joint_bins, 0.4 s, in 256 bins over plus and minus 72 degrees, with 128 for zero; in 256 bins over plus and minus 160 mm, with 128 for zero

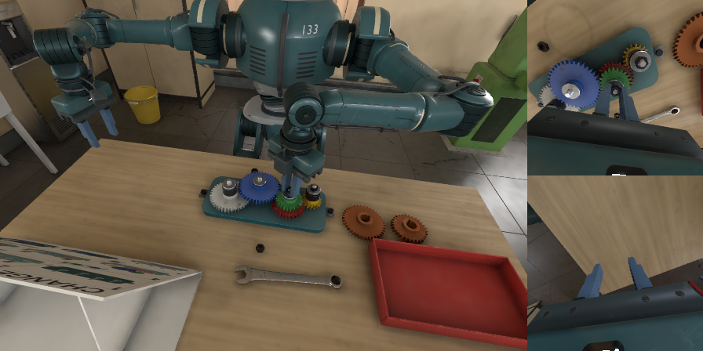R joints 85 85 -75 114 -87 99 -47, 365 -410 121, -1 0 -100, 97 -25 -1, 46. L joints 87 27 -85 105 -92 94 -141, 419 64 80, 0 0 -100, 62 79 0, 16. Torso joints 357. Base. Camera 822 56 502, -71 -10 -69, -16 99 3

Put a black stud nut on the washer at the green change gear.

128 128 128 128 128 128 128 106 128 128 128 128 128 128 93 72 128 128 128 128
